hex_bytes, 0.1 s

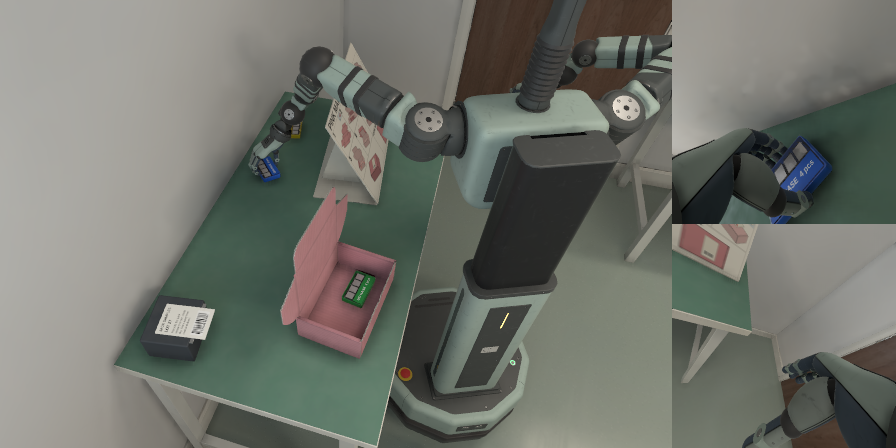R 567 924 1262, 0 100 -2, -44 2 90, 81, tips 13 -10 103, 18 85 105, 3 89 105, -11 90 102. L -216 1029 1118, 0 100 1, 90 0 43, 51, tips 13 -9 104, 18 -72 105, 3 -72 105, -11 -72 102. Base. Camera 1830, 0 76 65, 100 0 0

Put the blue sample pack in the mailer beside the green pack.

8008008008008008000008008008008008008008008008008008008008057FC7978008008008E0800800800800800800800800800800800800800800800
